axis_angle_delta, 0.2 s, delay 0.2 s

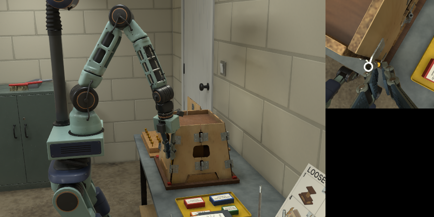R 383 -45 160, 12 13 -98, 70 -71 -1, 11. Base. Camera 115 -1492 742, 16 96 -25, 99 -17 -2

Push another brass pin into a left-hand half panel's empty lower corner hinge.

position: -0.1 -0.1 -0.8; gripper: 0.0
base: 0.0 0.0 0.0
